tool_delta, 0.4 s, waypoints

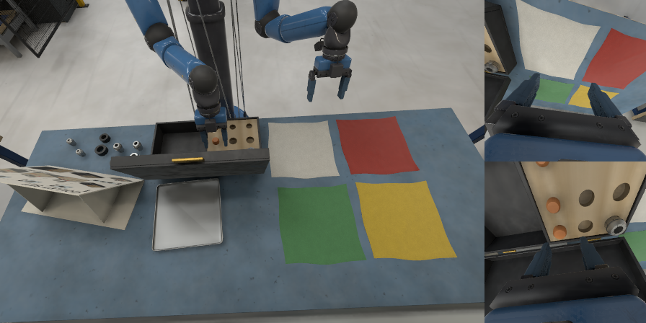R -115 636 405, 3 96 -29, 100 0 8, 56. L 258 564 535, 3 94 -34, 100 0 8, 94. Base. Camera 788, -3 89 46, 100 4 0

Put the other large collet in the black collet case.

R517355497501508499503 L500500500 B500500500
